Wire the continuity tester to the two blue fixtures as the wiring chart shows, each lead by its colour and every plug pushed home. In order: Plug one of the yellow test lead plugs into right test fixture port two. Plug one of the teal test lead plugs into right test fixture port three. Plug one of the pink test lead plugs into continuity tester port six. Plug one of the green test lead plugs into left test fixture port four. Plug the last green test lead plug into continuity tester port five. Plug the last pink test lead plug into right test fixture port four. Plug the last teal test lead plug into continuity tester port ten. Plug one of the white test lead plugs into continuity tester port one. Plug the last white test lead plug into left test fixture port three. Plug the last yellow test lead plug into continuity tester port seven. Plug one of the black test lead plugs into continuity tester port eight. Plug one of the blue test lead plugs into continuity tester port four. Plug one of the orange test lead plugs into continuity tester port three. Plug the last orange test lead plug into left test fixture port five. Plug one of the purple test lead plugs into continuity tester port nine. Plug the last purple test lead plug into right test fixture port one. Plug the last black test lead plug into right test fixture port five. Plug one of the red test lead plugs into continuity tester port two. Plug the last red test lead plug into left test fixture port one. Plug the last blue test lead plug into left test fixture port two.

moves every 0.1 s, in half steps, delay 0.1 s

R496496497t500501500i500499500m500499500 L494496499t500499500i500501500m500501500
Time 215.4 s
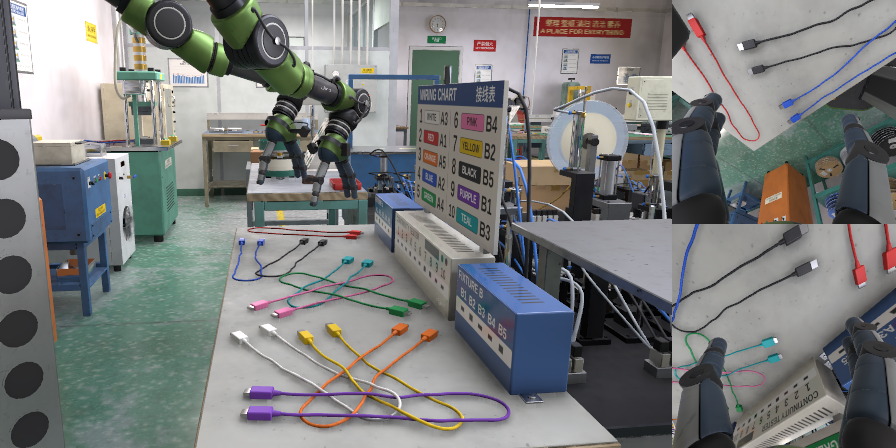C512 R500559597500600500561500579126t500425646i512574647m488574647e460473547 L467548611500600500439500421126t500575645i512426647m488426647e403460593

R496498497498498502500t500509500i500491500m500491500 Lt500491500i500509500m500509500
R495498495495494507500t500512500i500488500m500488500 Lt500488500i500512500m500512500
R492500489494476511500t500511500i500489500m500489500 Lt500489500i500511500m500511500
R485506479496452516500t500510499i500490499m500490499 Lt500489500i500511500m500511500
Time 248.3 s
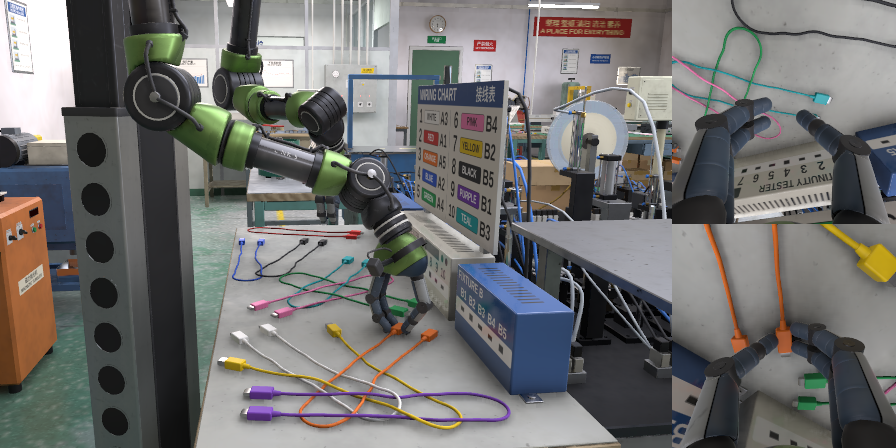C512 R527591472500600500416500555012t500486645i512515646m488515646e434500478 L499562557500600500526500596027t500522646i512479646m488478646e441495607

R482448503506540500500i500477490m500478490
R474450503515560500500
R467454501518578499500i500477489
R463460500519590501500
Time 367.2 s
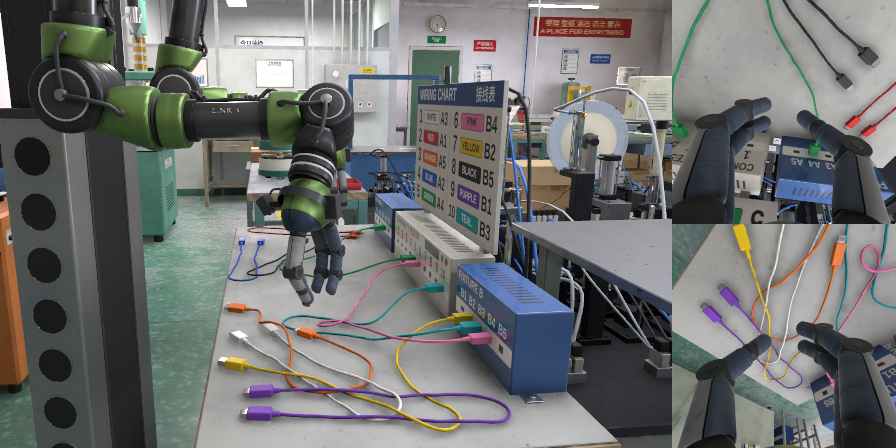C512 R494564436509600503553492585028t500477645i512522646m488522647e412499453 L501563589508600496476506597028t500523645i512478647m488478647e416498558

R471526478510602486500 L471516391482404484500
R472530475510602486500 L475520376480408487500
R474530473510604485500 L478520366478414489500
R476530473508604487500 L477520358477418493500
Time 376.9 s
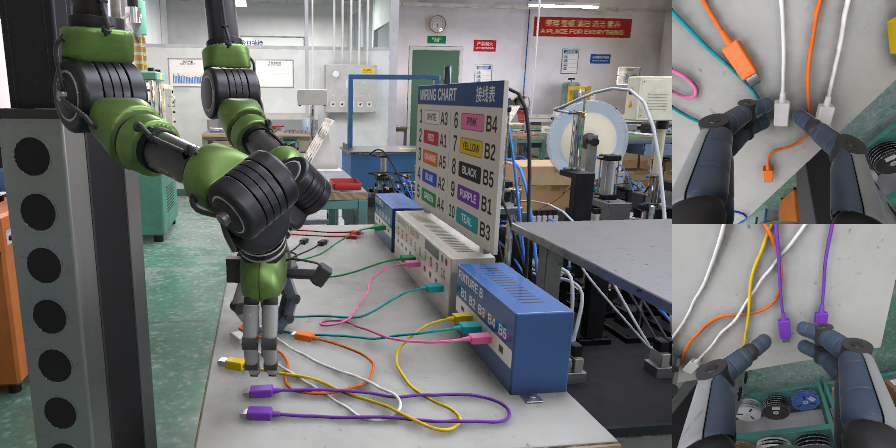C512 R478582421500600500499500400028t500477645i512522646m488522647e417500458 L472591470500600500416500445021t500517646i512481647m488477647e447498547

L500504498t500495500i500506500
Lt500495498i500505498m500504499
Lt500483492i500514494m500514496
Lt500474485i500522489m500522492
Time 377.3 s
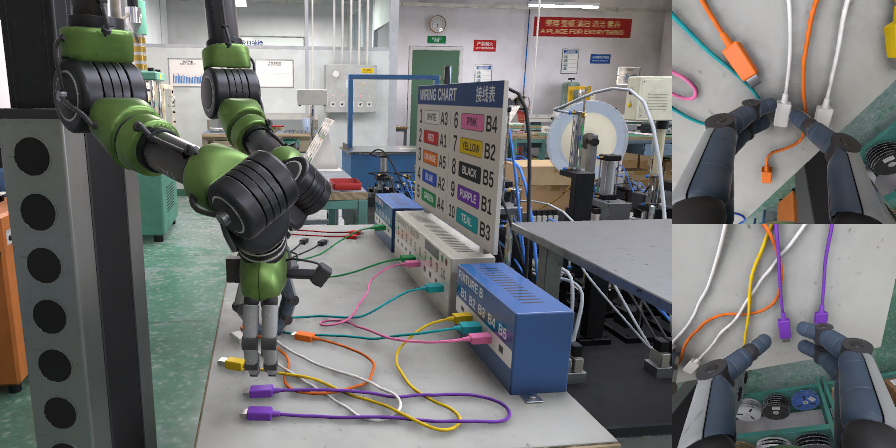C512 R478582421500600500499500400028t500477645i512522646m488522647e417500458 L473591470500600500417500445016t500514646i512484648m488478646e447498547

Lt500472483i500525488m500522491
Lt500473484m500521492
Lt500474485
hold
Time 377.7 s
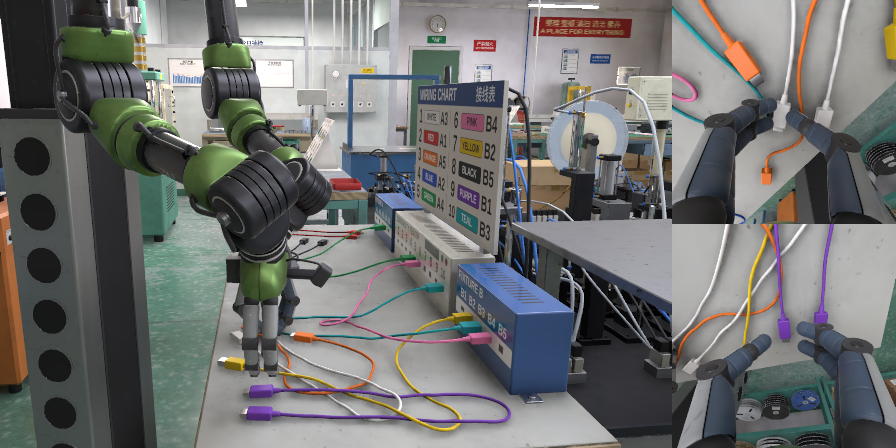C512 R478582421500600500499500400028t500477645i512522646m488522647e417500458 L473591469500600499417500445010t500510644i512484647m488482645e447498547

L498500502
L498494502
L498486502
L498472502
L498460502500504500500
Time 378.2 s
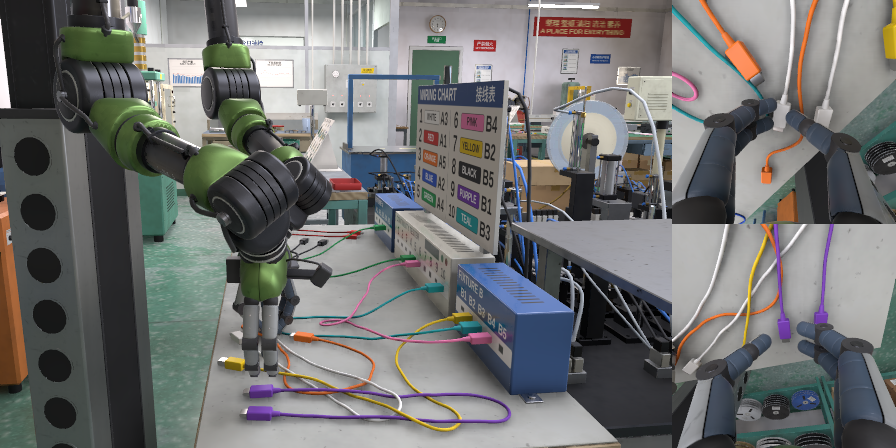C512 R478582421500600500499500400028t500477645i512522646m488522647e417500458 L473590469500600499417499445010t500511644i512484647m488482645e447498547

L503448504500518500500
L509440505500534500500
L526424511500548500500
L546410514500550500500
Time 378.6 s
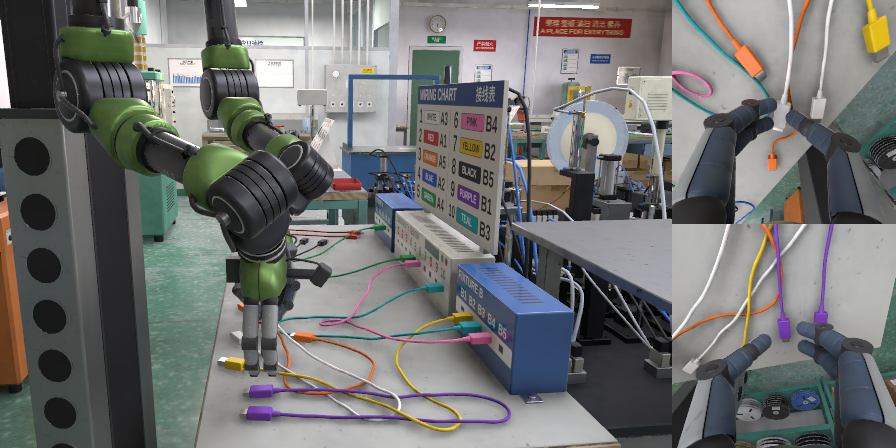C512 R478582421500600500499500400028t500477645i512522646m488522647e417500458 L473583470500600499413499451010t500511644i512484647m488482645e446499549

L571406521500538500500
L593412528500520502500
L610426534502506502500
L620438534502498500500
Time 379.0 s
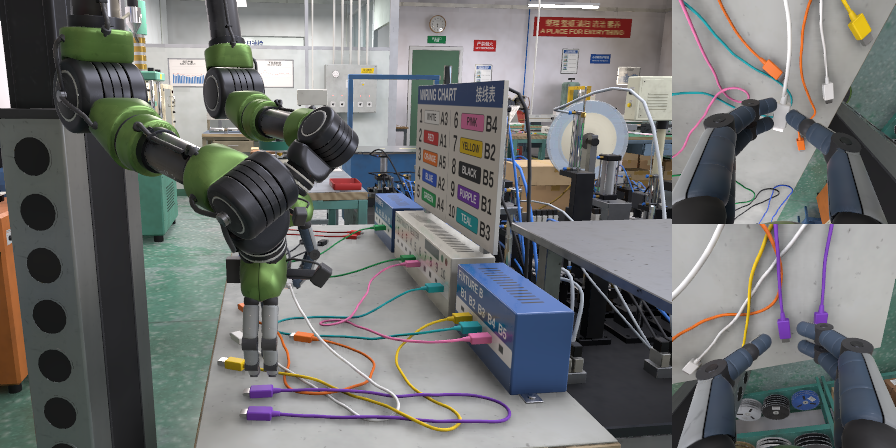C512 R478582421500600500499500400028t500477645i512522646m488522647e417500458 L483569472499600498404499472010t500511644i512484647m488482645e450498547

L626450535
L628462535502496500500
L630472537502496500500
L632478537
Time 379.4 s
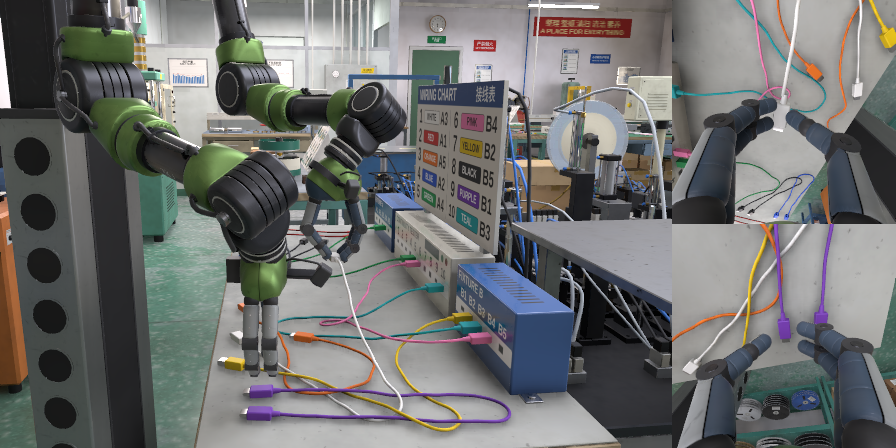C512 R478582421500600500499500400028t500477645i512522646m488522647e417500458 L502561478499600499404499471010t500511644i512484647m488482645e458496543

L630482537
L624486534500498498500
L605490530500498498500
L582494523
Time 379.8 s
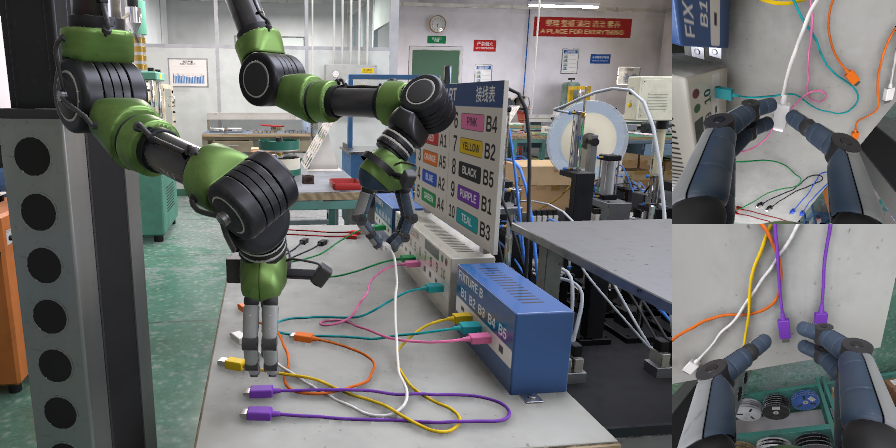C512 R478582421500600500499500400028t500477645i512522646m488522647e417500458 L523558483499600499405499470010t500511644i512484647m488482645e471491539

L551496515
hold
hold
hold
